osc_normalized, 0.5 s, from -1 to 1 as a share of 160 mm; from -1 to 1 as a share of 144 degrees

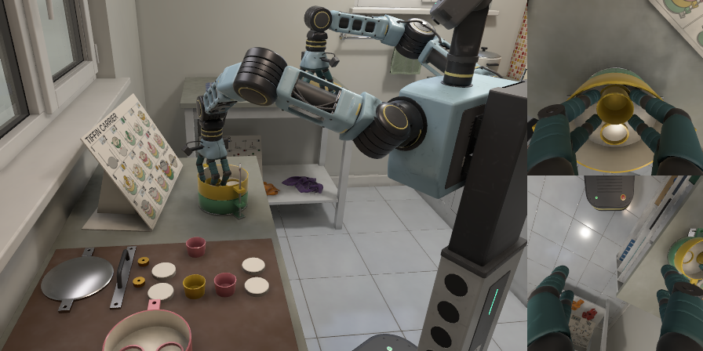R 472 48 302, 0 0 -100, 0 100 0, 112, tips 19 -66 131, 19 66 131, -19 66 131, -19 -66 131. L 512 386 88, 0 0 -100, 100 -4 0, 35, tips 19 25 130, 19 -26 131, -19 -25 131, -19 25 131. Base. Camera -422 944 636, 70 -56 -44, -61 -79 2

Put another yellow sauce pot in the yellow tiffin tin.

[0.000, 0.000, 0.000, 0.000, 0.000, 0.000, -1.00, 0.000, 0.000, 0.000, 0.000, 0.000, 0.000, 0.000, 0.000, 0.000, 0.000, 0.000, 0.000, -0.003, -0.001, 0.176, 0.000, 0.000, 0.000, 0.18, 0.000, 0.023, 0.000, 0.000, -0.017, 0.000, 0.000, -0.019, 0.000, 0.000, 0.022, 0.000, 0.000, 0.000, 0.000]
